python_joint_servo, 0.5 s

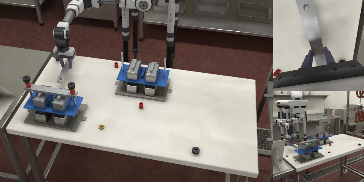R joints 83 91 -90 88 -89 90 0, 678 -363 870, 0 0 -100, 8 -100 0, 36. Torso joints 607. Base. Camera 2085 381 2140, -70 -17 -69, -22 98 -1
arm.servo_j([1.457, 1.587, -1.571, 1.530, -1.556, 1.571, -0.005])
arm.gripper.move(0.036)
torso.move(0.607)
base.move(0.000, 0.000, 0.000)

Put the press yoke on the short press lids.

arm.servo_j([1.423, 1.711, -1.438, 1.670, -1.417, 1.690, -0.158])
arm.gripper.move(0.024)
